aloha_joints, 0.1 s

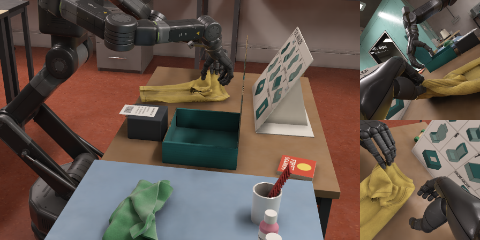R joints 79 35 -80 73 89 -63 11, 567 -141 882, -32 10 -94, 83 50 -23, 55, tips 15 11 124, 21 81 125, 4 82 125, -13 83 122, -27 84 109. L joints 47 22 -44 59 127 -58 -91, 557 20 851, 12 -70 -70, -12 69 -72, 0, tips 14 -39 125, 22 -50 126, 3 -49 126, -12 -47 121, -27 -49 110. Torso joints 285. Base. Camera 685 -1744 1468, -13 89 -43, 99 16 3
[0.817, 0.375, -0.773, 1.029, 2.211, -1.016, -1.582, 0.00, 0.014, -0.039, 0.125, 0.022, -0.050, 0.126, 0.003, -0.049, 0.126, -0.012, -0.047, 0.121, -0.027, -0.049, 0.110, 1.376, 0.610, -1.402, 1.282, 1.545, -1.099, 0.184, 0.58, 0.015, 0.011, 0.124, 0.021, 0.081, 0.125, 0.004, 0.082, 0.125, -0.013, 0.083, 0.122, -0.027, 0.084, 0.109, 0.285, 0.000, 0.000, 0.000]

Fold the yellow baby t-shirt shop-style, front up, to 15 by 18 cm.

[0.810, 0.376, -0.762, 1.034, 2.221, -1.021, -1.587, 0.00, 0.016, -0.054, 0.120, 0.021, -0.042, 0.123, 0.004, -0.045, 0.124, -0.012, -0.046, 0.122, -0.027, -0.049, 0.110, 1.390, 0.519, -1.402, 1.157, 1.559, -1.133, 0.133, 0.57, 0.015, 0.011, 0.124, 0.021, 0.081, 0.125, 0.004, 0.082, 0.125, -0.013, 0.083, 0.122, -0.027, 0.085, 0.109, 0.285, 0.000, 0.000, 0.000]
